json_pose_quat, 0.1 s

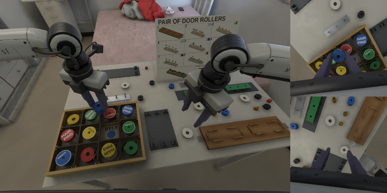R 380 -169 93, 1 0 -100, -91 -42 -1, 62. L 422 178 98, 1 0 -100, -30 -96 -1, 47. Base. Head 0 52. Camera 145 0 506, 62 0 -79, 0 -100 0
{"right": {"position": [0.380, -0.169, 0.093], "rotation": [0.004, -0.841, 0.541, -0.002], "gripper": 0.062}, "left": {"position": [0.422, 0.178, 0.098], "rotation": [0.003, -0.989, 0.150, -0.003], "gripper": 0.047}, "base": [0.000, 0.000, 0.000], "head": [0.001, 0.907]}

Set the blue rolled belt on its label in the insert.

{"right": {"position": [0.373, -0.200, 0.092], "rotation": [0.000, -0.841, 0.541, -0.002]}, "left": {"position": [0.382, 0.157, 0.097], "rotation": [0.002, -0.973, 0.230, 0.000], "gripper": 0.041}}
